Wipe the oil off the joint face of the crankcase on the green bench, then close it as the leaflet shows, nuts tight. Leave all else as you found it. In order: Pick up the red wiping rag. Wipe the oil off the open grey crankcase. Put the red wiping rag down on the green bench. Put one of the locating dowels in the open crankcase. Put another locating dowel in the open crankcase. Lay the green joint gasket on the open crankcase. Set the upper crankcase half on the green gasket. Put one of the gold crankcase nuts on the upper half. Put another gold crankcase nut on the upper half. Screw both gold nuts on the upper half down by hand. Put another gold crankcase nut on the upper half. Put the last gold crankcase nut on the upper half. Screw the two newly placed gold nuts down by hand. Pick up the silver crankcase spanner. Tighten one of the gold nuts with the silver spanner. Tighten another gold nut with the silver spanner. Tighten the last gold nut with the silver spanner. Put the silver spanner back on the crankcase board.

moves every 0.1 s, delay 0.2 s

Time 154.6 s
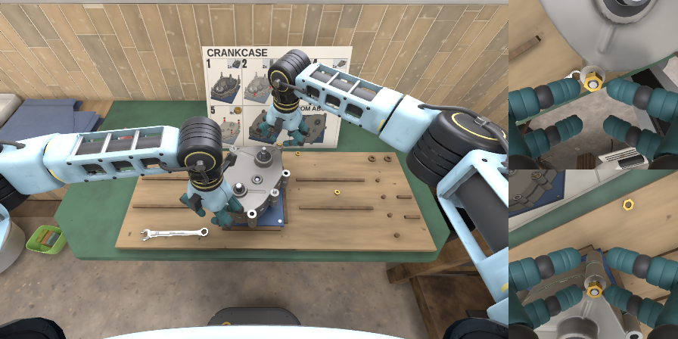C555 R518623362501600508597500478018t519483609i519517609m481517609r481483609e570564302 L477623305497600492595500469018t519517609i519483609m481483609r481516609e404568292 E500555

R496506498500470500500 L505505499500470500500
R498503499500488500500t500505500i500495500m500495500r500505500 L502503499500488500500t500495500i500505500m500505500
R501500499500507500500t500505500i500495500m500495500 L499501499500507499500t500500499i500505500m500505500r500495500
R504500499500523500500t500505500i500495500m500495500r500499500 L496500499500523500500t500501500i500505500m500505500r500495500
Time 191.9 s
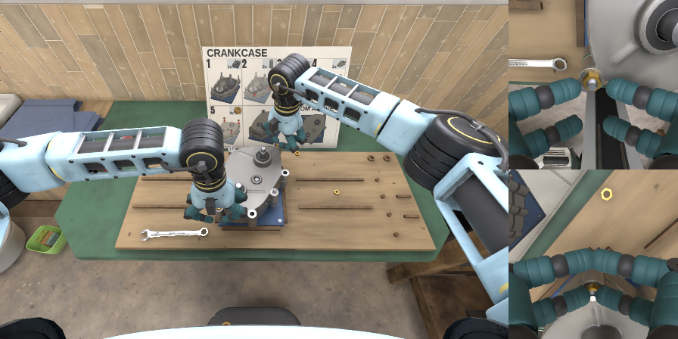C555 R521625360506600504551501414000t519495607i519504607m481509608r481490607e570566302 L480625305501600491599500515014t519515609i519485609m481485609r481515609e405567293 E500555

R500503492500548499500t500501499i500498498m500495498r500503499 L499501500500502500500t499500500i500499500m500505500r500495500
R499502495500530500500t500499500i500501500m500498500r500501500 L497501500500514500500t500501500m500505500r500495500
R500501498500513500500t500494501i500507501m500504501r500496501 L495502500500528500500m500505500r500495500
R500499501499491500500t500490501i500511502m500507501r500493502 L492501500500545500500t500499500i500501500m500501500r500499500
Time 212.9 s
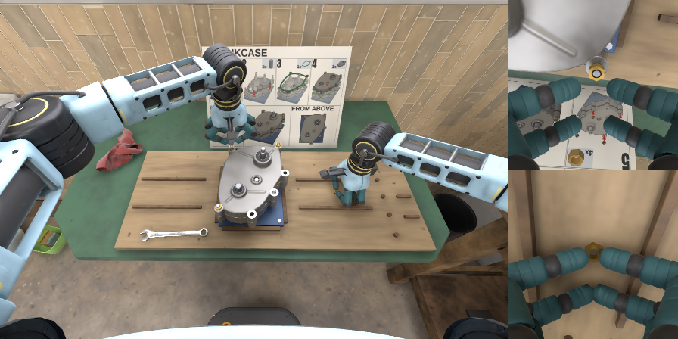C555 R562647333501600500486500599004t519491609i519511609m481507609r481493609e610569277 L484619359499600508401500488018t519517609i519483609m481483609r481517609e427559304 E500555

R499499499i500495498m500497498r500503498
R499498499t500504498i500495497m500496498r500503498
R500497499i500494496m500496497r500504497
R500494499500500500500
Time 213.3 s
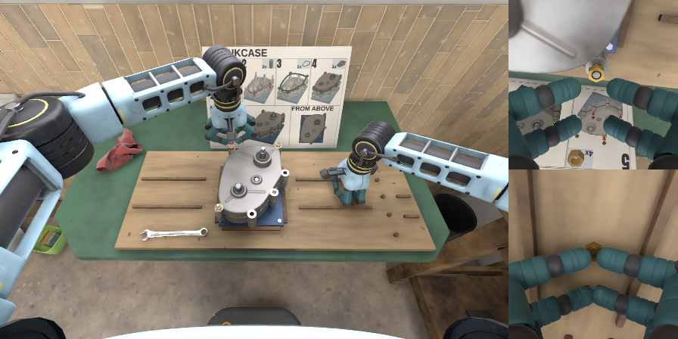C555 R562647333501600500486500599003t519491609i519510609m481506608r481494608e610569277 L484620359499600508401500488018t519517609i519483609m481483609r481517609e427559304 E500555

R499485499
R499475499
R499459499
R499447499
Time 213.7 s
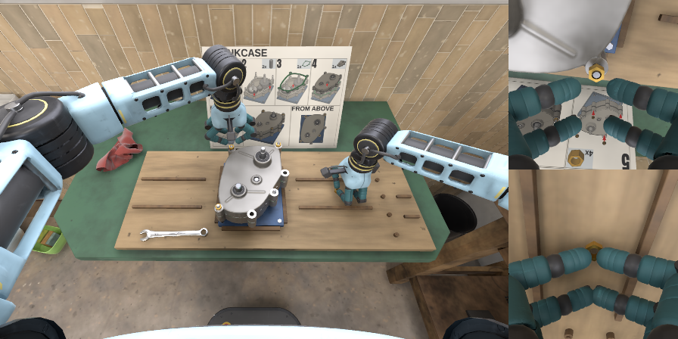C555 R562643333501600501486500599003t519491609i519510609m481506608r481494608e611568276 L484619359499600508401500488018t519517609i519483609m481483609r481517609e427559304 E500555

R497440499500499500500
R493442498499498500500
R483453496499493500500
R470466494499488500500
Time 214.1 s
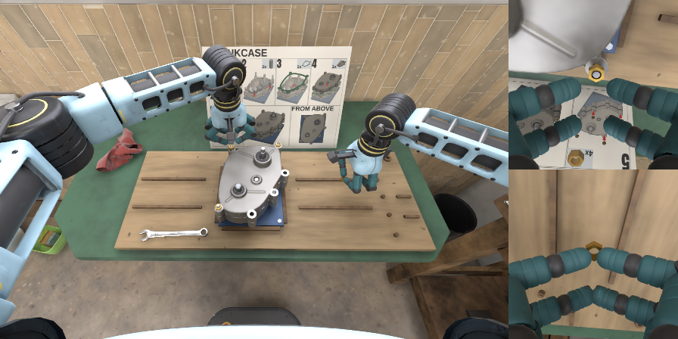C555 R562625333500600501485499599003t519491609i519510609m481506608r481494608e613562276 L484619359499600508401500488018t519517609i519483609m481483609r481517609e427559304 E500555

R454481491499481500500
R443491489499477500500e474501529
R436497487500474500500e468503532
R433499487500473500500e463503533
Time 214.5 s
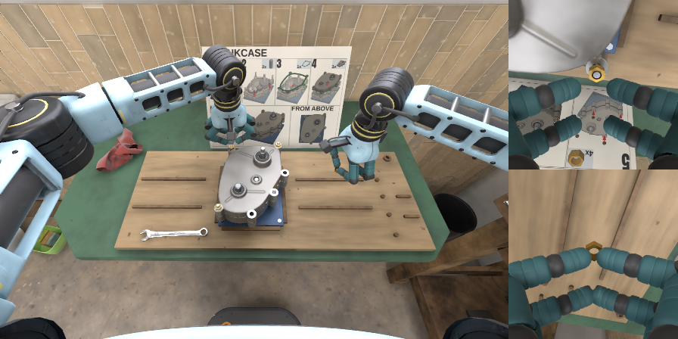C555 R549616330500600500467500594003t519491609i519510609m481506608r481494608e608561282 L484619359499600508401500488018t519517609i519483609m481483609r481517609e427559304 E500555

R434500486500472500500
R437499487500474500500
R447500488500478500500
R458501491500483501500
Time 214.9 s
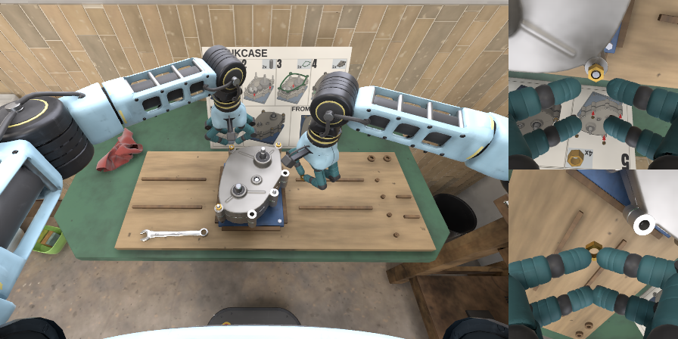C555 R527616326501600500438500579003t519491609i519510609m481506608r481494608e595562293 L484620359499600508401500488018t519517609i519483609m481483609r481517609e427559303 E500555

R474505494500489501500
R487508496
R496507498
hold
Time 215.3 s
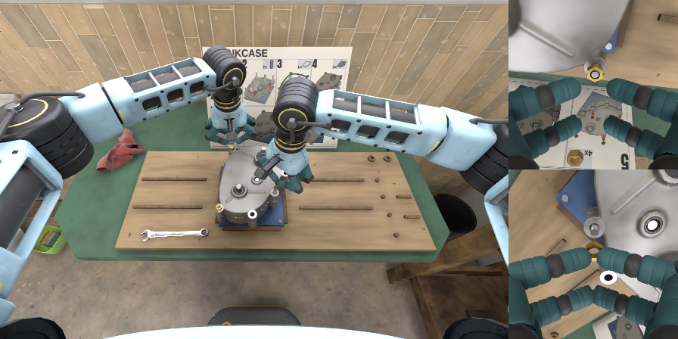C555 R516618324501600500427501568003t519491609i519510609m481506608r481494608e587563297 L484620359499600508401500488018t519517609i519483609m481483609r481517609e427559303 E500555

hold
hold
R499503497 L499503499
R499506496 L499506499
R499507496 L499509499
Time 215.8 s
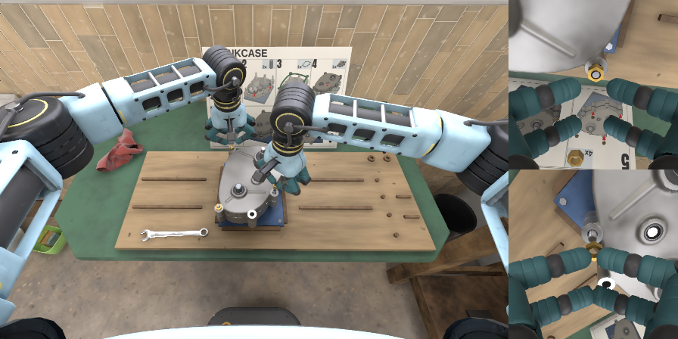C555 R515619324500600500427500568003t519491609i519510609m481506608r481494608e587563297 L484620359499600508401500488018t519517609i519483609m481483609r481517609e427559303 E500555

R499506497 L499510499
R499506498 L499510499501499500500
R499506498t500505497i500493496m500496497r500504497 L499508499
R500505499 L499505499
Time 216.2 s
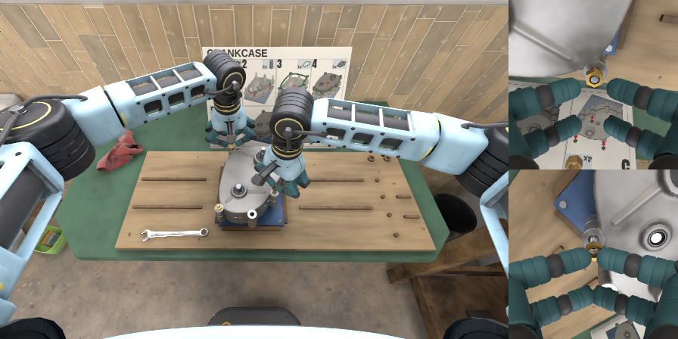C555 R515621323500600500427500568003t519491609i519510609m481506608r481494608e586565297 L483623359499600508401500488018t519517609i519483609m481483609r481517609e427561303 E500555

R500504499
R500503499
hold
hold
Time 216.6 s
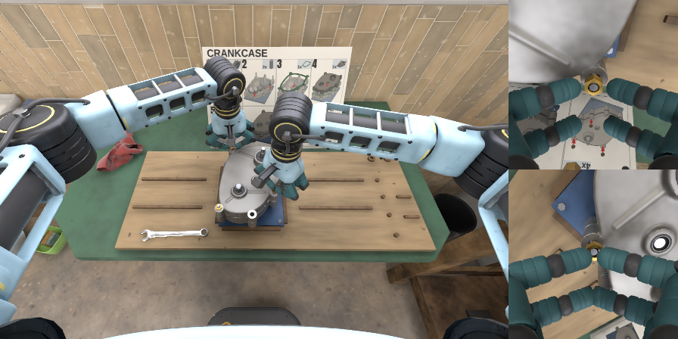C555 R515623323500600500427500568003t519491609i519510610m481505607r481494607e586565297 L483625359499600509401500487018t519517609i519483609m481483609r481517609e427561303 E500555

R501500497500512500500 Lt500495500i500505500m500505500r500495500
R502500495500525500500
R503500493500542500500 Lt500495500i500505500m500505500
R503501491500553499500 L499499499500501500500t500499500i500505500m500505500r500495500
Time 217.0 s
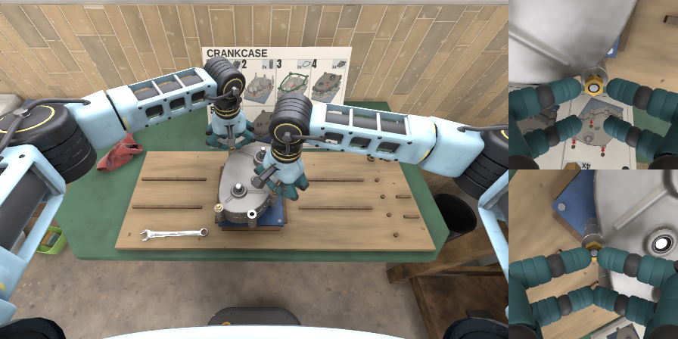C555 R515623323500600500435500576003t519491609i519510610m481505607r481494607e587566297 L483625359499600509401500487012t519514609i519486609m481485609r481514609e427561303 E500555

R502501489500560499500 Lt500501500i500500499m500505500r500495500
R500501489500562499500 L500500499500503500500m500505500
R498501489500562500500 L502500499500514500500m500505500r500495501
R496501489500562500500 L504500498500529499500m500505500r500495500
